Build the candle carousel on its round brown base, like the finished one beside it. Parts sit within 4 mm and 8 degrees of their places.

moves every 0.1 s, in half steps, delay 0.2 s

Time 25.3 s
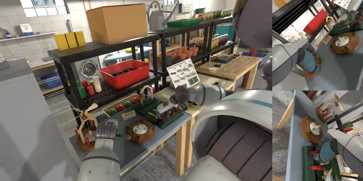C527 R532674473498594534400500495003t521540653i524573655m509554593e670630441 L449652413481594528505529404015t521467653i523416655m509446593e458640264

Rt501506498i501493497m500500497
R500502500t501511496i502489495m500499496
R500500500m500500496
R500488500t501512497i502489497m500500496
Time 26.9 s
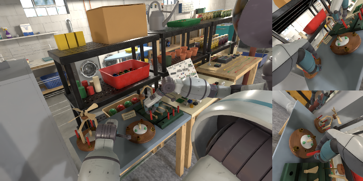C527 R503656469492594532403500474001t521542653i525571655m509555579e639625451 L449652414481594528505529404015t521467653i523416655m509446593e458640264

R388500484500478503500
R390508483500476503500
R396516484502478501500
R418528488500482500500
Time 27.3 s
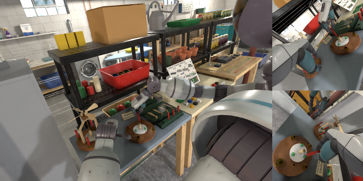C527 R480655466486594530409500459001t521542653i525571655m509555579e616623451 L449652414481594528505529404015t521467653i523416655m509446593e458640264

R444536492502486501500
R475536497
R494526498e498506496
R502512501499500502500
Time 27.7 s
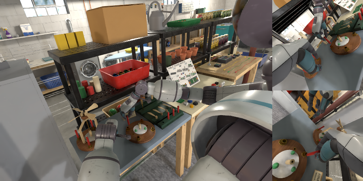C527 R464661464483594529414500448001t521542653i525571655m509555579e603623447 L449652413481594528505529404015t521467653i523416655m509446593e458640264

Rt504511497
hold
hold
R502506501498500506500
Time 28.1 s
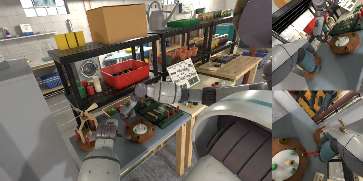C527 R464663464482594528415499448001t521542653i525571655m509555579e604623447 L449652414481594528505529404015t521467653i523416655m509446593e458640264

R502510501496500512500
R502514501
R500508500
R500510500
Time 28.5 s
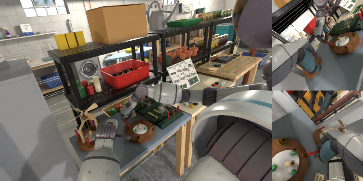C527 R464665464477594527415494448001t521542653i525571655m509555579e606626446 L449652413481594528505529404015t521467653i523416655m509446593e458640264

R500512500
R500508500
hold
R500502500
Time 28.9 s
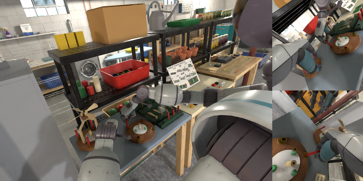C527 R464667464477594527415494448001t521542653i525571655m509555579e606627446 L449652413481594528505529404015t521467653i523416655m509446593e458640264

hold
R498504499
R498510499
R500516500
R500520500
